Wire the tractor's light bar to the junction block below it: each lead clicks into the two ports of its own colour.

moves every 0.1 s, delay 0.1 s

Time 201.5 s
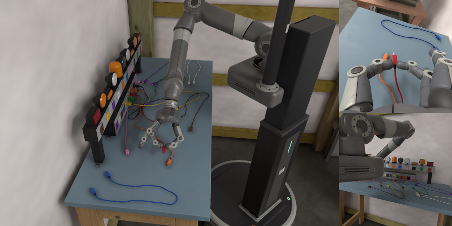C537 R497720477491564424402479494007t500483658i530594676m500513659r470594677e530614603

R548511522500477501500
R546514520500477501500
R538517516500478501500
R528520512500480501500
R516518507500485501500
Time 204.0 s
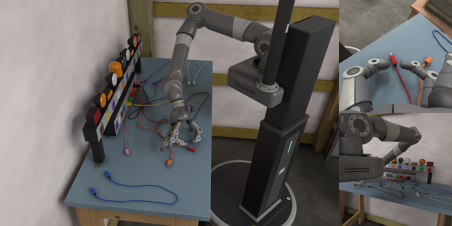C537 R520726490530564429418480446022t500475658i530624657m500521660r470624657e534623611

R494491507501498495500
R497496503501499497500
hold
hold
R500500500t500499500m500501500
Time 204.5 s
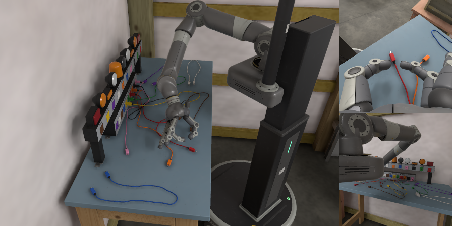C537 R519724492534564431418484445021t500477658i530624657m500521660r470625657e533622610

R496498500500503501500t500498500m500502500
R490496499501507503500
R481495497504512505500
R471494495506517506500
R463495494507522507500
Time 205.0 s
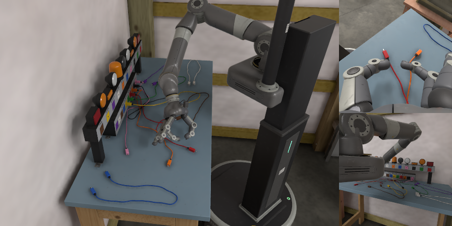C537 R510722491518569430411481459024t500475658i530624657m500523660r470625657e534614608

R457496494509525507500
R454497493511524506500
R452499493512523505500
R452500494511521503500
R454499495511518501500
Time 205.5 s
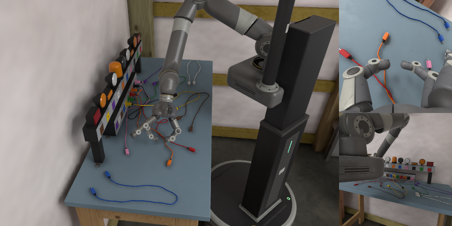C537 R484722487483581445403477497025t500475658i530624657m500523660r470625657e530591580

R453501497511516499500
R449503497511516497500
R450504497510514496500
R456504497508511496500
R467504499506509496500
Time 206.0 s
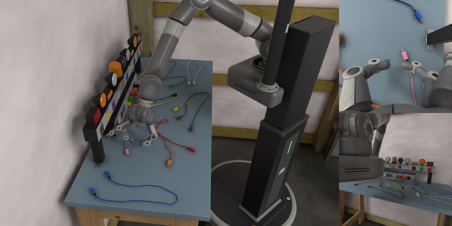C537 R457724486477591465403483520025t500475658i530624657m500523660r470625657e528588548

R478503500504506498500
R489502500503503499500
R496500500
hold
hold
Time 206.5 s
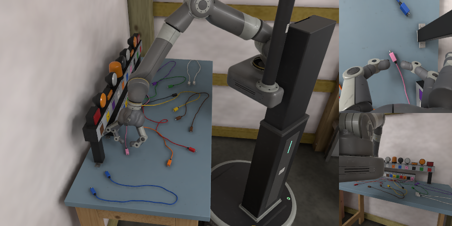C537 R451725486477593470404485525025t500475658i530624657m500523660r470625657e527590542

R500505499
R499510496500501500500
R498515495500502500500
R498516495
R499513497
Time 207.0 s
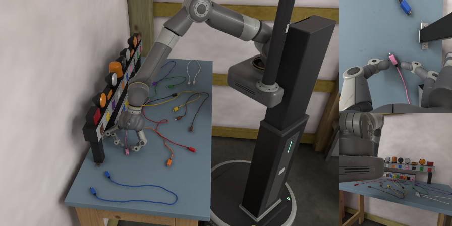C537 R450731484477593471405485526025t500475658i530624657m500523660r470625657e525595539

R500508499
hold
hold
hold
Rt500506500m500495500
R500500500
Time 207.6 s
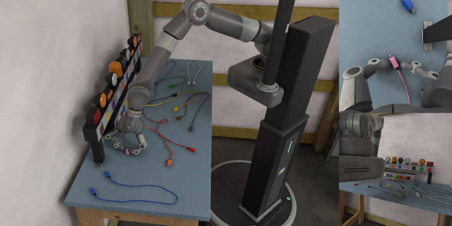C537 R450733484477593471405484526024t500475658i530624657m500522660r470625657e524596538

Rm500495500
Rt500504500m500495500
Rm500495500
Rt500503500m500495500
Rt500500499m500498499
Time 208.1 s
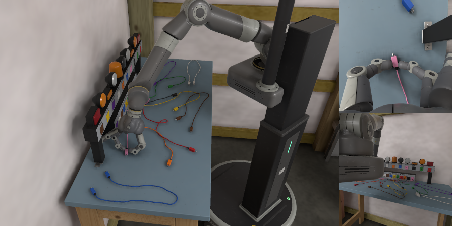C537 R450733484477593471405484526011t500481658i530624657m500515660r470625657e524596538

Rt500503497i500495505m500494496r500496504
Rt500506495i500493506m500489493r500493506
Ri500493506r500493506
Rt500508496i500492506m500489495r500492506
Ri500492506r500492506
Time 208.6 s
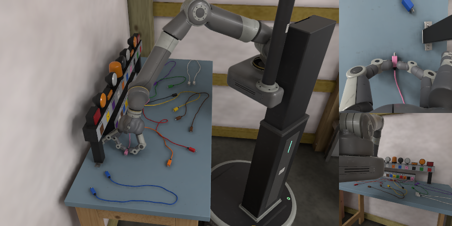C537 R450733484477593471405484526007t500482657i530617663m500513658r470617663e524596538

R501498500t500508496i500492506m500489495r500492506
R501494500t500509496i500492505m500488495r500492505
R503488500500501500500i500492505r500492505
R505481500500502500500t500510495i500493505m500487494r500493504
R506480499i500492504m500486493r500492504
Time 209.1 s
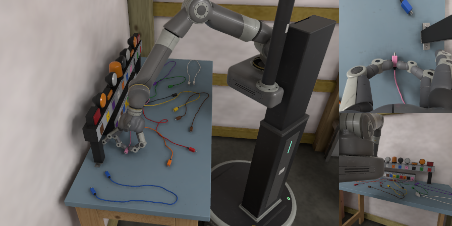C537 R451728484476593471405484528006t500483658i530606671m500513659r470606671e527592538

R506485499500501500500i500495503r500493504
R504491500500501500500i500500499r500494503
Ri500498501r500495502
hold
Ri500495502r500497501
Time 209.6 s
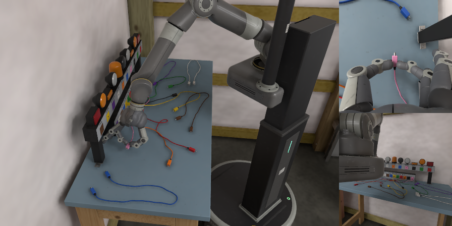C537 R453723484476593472406484529006t500483658i530600674m500512659r470596675e529588538

hold
hold
R501499500t500510494i500497501
R506498501500499500500
R513496504500498500500
R524493508501496500500
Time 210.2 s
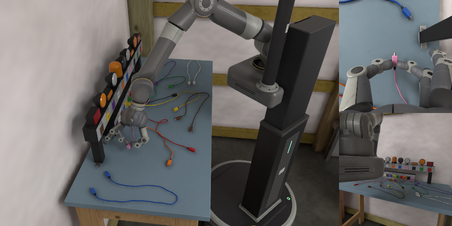C537 R456723484476593471405484527006t500483658i530595676m500513659r470595676e530586539

R533492512501494500500
R542493516501493500500
R547495519501492500500
R547498522501491500500
R546503525501490499500
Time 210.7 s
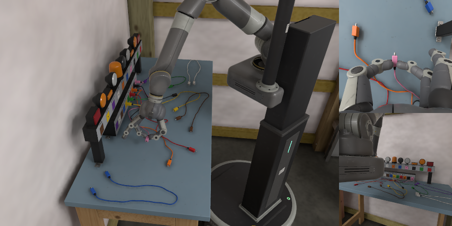C537 R479719494479593470402482513006t500483658i530594676m500513659r470595676e537574549

R545508526502490499500
R544511527502491499500
R541514525501491500500
R538517524501490500500
R529517518502490499500
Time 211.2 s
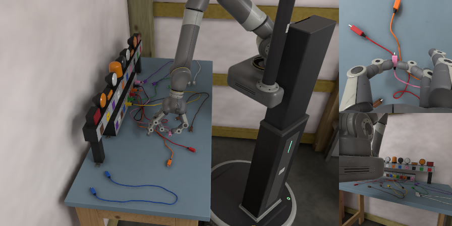C537 R502726508484594469402482494006t500483658i530594676m500513659r470595676e540571561

R519517512502491500500
R510514506502493500500
R504509503501495500500
R501504501
hold
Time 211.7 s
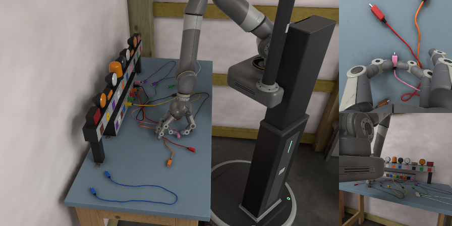C537 R508732512488594470403482482006t500483658i530594676m500513659r470595676e537575562

R500500500t500508496i500502499m500488494r500501500
Rt500505498i500505498m500492497r500504498
Rt500504498i500508496m500494498r500507497
Rt500502499i500512494m500497499r500511494
Rt500498499i500516490m500503499r500516490
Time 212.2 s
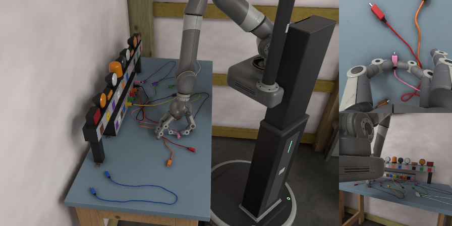C537 R508732512488595470403482482007t500483658i530602673m500513660r470602673e537575562

Rt500495500i500516490m500507500r500516490
Rt500494500i500516489m500508500r500516489
Ri500512491r500512491
Rt500498500i500508493m500503500r500508493
hold
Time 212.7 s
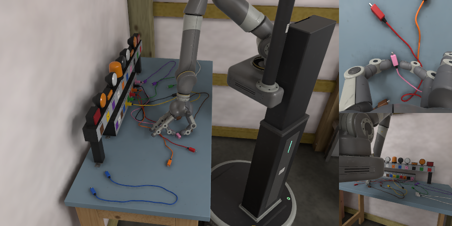C537 R508733512488595470403482482020t500477658i530622660m500521660r470623659e537575562

Ri500504496r500502498
R500497500i500503497
R500495501499499500500
R499492504496499499500
R499490506492500498500i500503497
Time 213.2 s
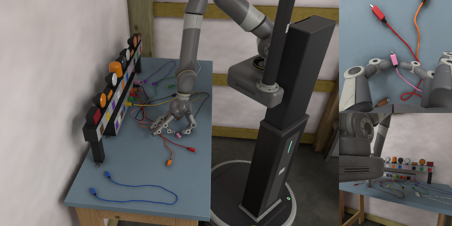C537 R508730512488594468403482482021t500477658i530620661m500521660r470624657e538575567

R499490508490499497500i500503497
R499491508489499497500
R497492508488499497500i500503497
R498493507488499497500i500503497
R498494507490500498500i500503497
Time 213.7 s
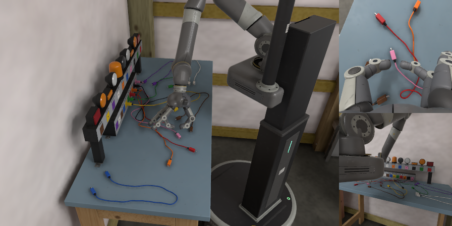C537 R507725516494586450403484484021t500477658i530618663m500521660r470624657e542586600

R499496505493500499500i500503497
hold
R500500499499500499500i500505496
Ri500506495
hold
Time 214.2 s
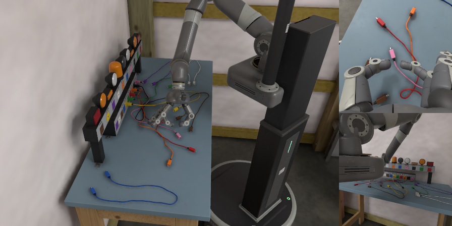C537 R507724517495583444402484485021t500477658i530618663m500521660r470624657e545591608

R497499498499502500500t500497500i500505496m500502500
R490498493498506500500i500505496
R479496486497512499500m500502500
R468494477495518499500i500503497
R461493472494523500500
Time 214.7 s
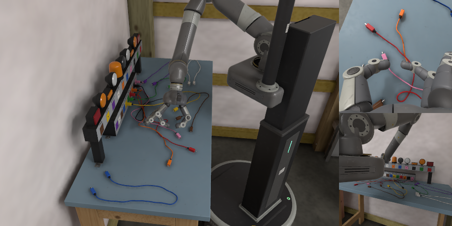C537 R497722510486580442401485503025t500474658i530622659m500523660r470624657e541592605

R459494469493525500500i500503497
R459495468493526501500i500504496
R460497468494527502500
R462498468494528503500e478508464
R465499467494528504500i500505496e478512462
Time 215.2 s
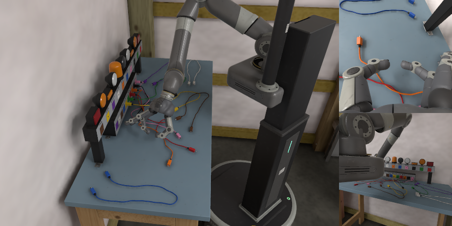C537 R474720493457573446415488552026t500474658i530622660m500523660r470625657e531594588

R468500468496528504500e479512455
R472500467497529504500i500503497e480513448
R475499466497529505500e482514442
R477499466499529505500e486515437
R478500466500529504500e490518433
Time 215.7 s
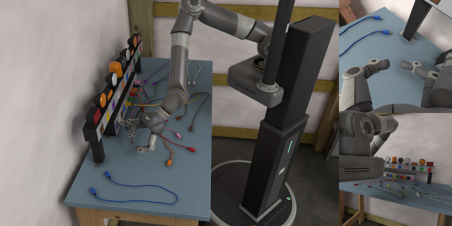C537 R458720475430566473456489589026t500474658i530625657m500523660r470625657e521602559

R479501465501530503500
R481502467501529502500
R484503468502526502500
R484503471502524501500
R487504475502520501500
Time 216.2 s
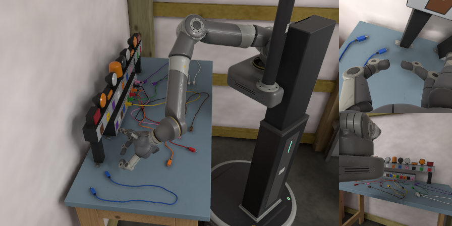C537 R447721458424564513506487599026t500474658i530625656m500523660r470625657e521616524

R489505479502516500500
R489505482501515500500
R489504483501514500500
R491504484501512500500
R493504487501509500500
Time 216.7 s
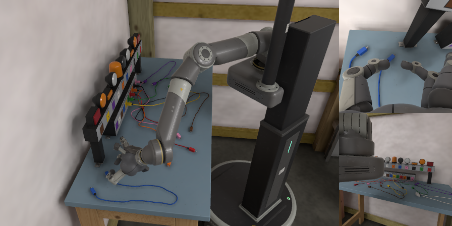C537 R441724448432564535534484593026t500474658i530625656m500523660r470625657e529635502

R496502494500505501500
hold
hold
hold
R496503501
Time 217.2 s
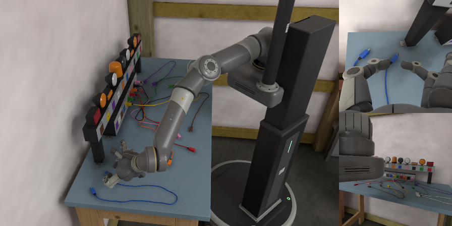C537 R440725447433563539538484591026t500474658i530625656m500523660r470625657e532640498

R492508504
R490513506
R490516506
R494513503
R498508501
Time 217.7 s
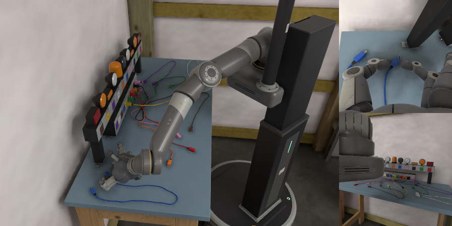C537 R436731449433564539538484591026t500474658i530625656m500523660r470625657e534648497

R499503500
hold
hold
Rt500504500m500496500
Rt500505500m500495500
Rm500495500
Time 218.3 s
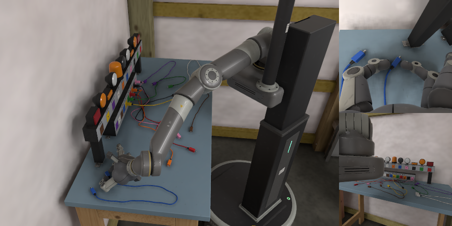C537 R435732449433563538538485591021t500476658i530625656m500521660r470625657e534649496

Rt500504500m500495500
Rt500503500m500495500
Rt500503500m500495500
Rt500499500m500499500
Rt500502498i500497503m500495497r500497502
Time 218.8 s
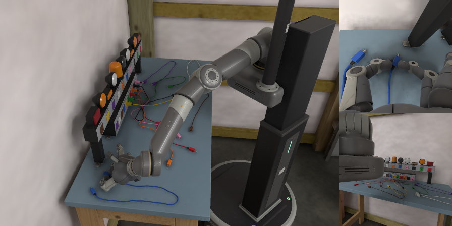C537 R435732449433563538538485591012t500480658i530625656m500515660r470625657e534649496

Rt500505496i500493506m500490494r500493506
Rt500510495m500485491r500493506
Ri500492506m500487493r500492506
Ri500492506r500492506
Rt500505498i500492506m500491496r500492506
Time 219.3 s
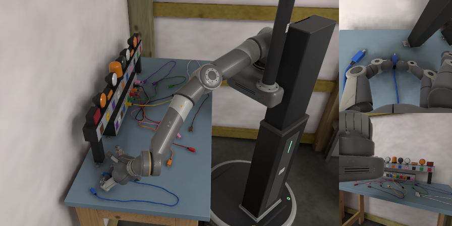C537 R435732449433563539538484591007t500482657i530616664m500513659r470616663e534649496

Rt500506497i500492505m500490495r500492505
R500500500t500507497i500492505m500488494r500492505
R500497500500499500500t500508496i500492505m500487493r500492505
R499492500500498500500i500492505r500492505
R499485500499495500500t500509495i500492505m500485492r500492505
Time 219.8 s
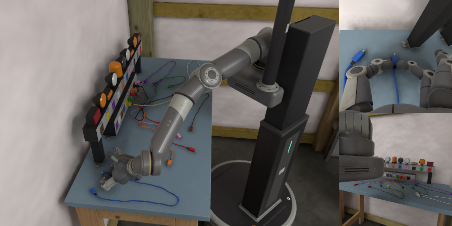C537 R435731449433563538536484592007t500482657i530604672m500512659r470608669e533646497

R500480501499493500500t500506497i500493504m500490495r500492505
R500481501500493500500t500506498m500491496r500492505
R500487500500495500500t500504499m500493497r500491504
R500494500500497500500r500493503
Rt500504498r500495502
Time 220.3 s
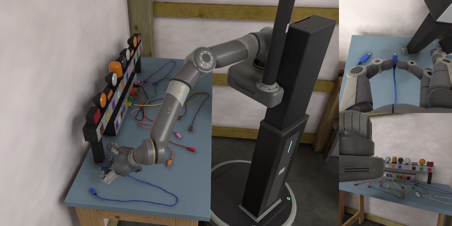C537 R435723449429563530526484595007t500482658i530598676m500513660r470596675e528634505

hold
hold
R504499505500502500500
R509496513500504500500
R515493523500507500500
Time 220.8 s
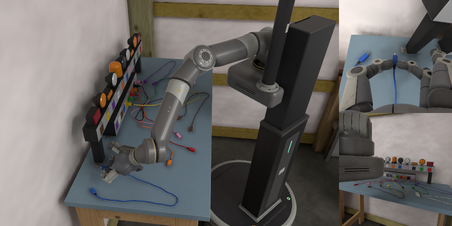C537 R437722452429563532529484594007t500482658i530597676m500513660r470595676e527631506

R521492532500510500500t500505498m500492496e493479518
R525491539500512500500t500506497m500491495
R528490542500513499500m500489494
R529490544501514499500t500507496m500488493
R529491545501515499500t500508496m500486492
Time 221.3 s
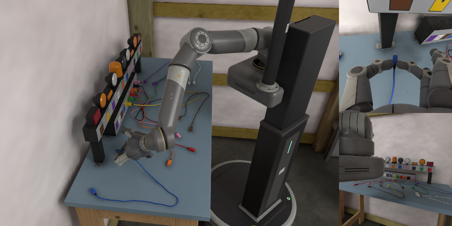C537 R451717473438563546548485586007t500482658i530597676m500513660r470595676e524616517

R528492546501515499500t500509495m500485491e500477516
R528492546501515499500e500479516
R528493546501515499500t500510495m500484491e501480515
R528495545501515500500e502481515
R528496546501515500500
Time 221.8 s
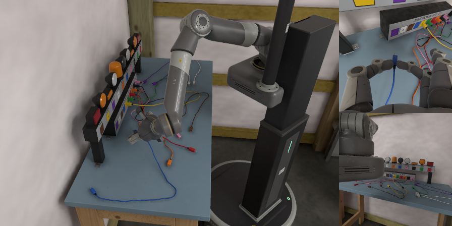C537 R467714499452563560569485571006t500482658i530597676m500512660r470595676e524603526

R527496547501515499500
R527496546500515499500
R527497546500515499500e503484518
R527498546501515499500e502487519
R526498547501515499500e503487519
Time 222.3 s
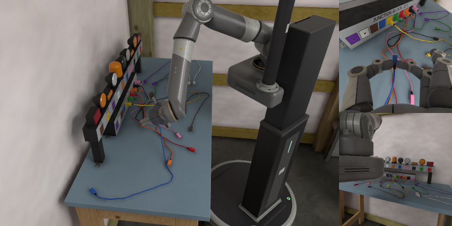C537 R482712525470564571585485550006t500483658i530597676m500512660r470595676e526593536

R526498547500515499500e504487520
R527498547500515500500e504487521
R528498547500515500500e504488522
R527498546501515499500e504489523
R527499545500514499500e505490523
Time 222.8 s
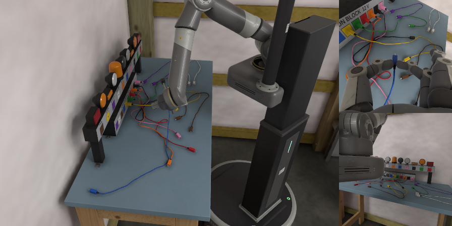C537 R497711552490564577596485525006t500483658i530597676m500512660r470595676e529585549

R527498546500514499500e507489524
R528498546500514499500t500509495m500486491e507490525
R528498545500514500500m500484490e508491526
R528498545501514500500t500508496i500499500m500486492e509491526
R528498545501514499500t500507496m500488493e509492526
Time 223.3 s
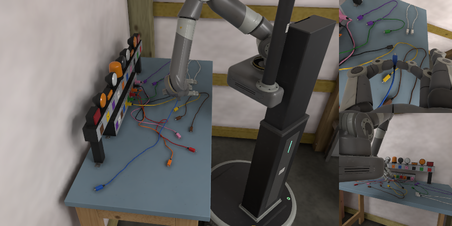C537 R513710577511564576599485499006t500483658i530597676m500512660r470595676e533579563

R528498545500514499500t500504498i500499500m500492496r500499501e511492527
R527498545500514500500i500498501e512492528
R526498541500512500500e512493525
R523498536500511500500e511494522
R516499525500508500500
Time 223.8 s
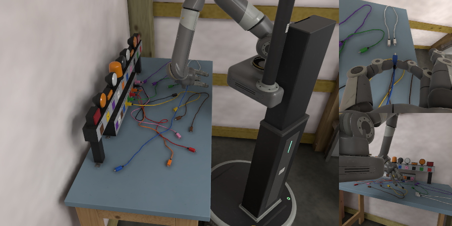C537 R528709601529564571596485475007t500482658i530595677m500512661r470594677e540575578

R510499516500505500500
R505499507m500492495r500501499
hold
hold
R499500500
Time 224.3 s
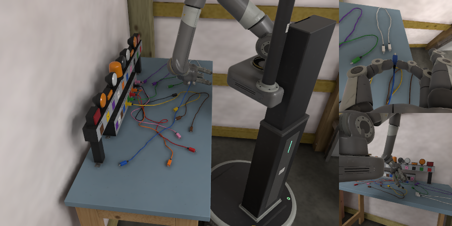C537 R531709605532564570594485471007t500482658i530594677m500512660r470594676e541574580

hold
R497499499500498500500
R491498496501495500500
R480497491501489500500
R469495485500483500500e497500490
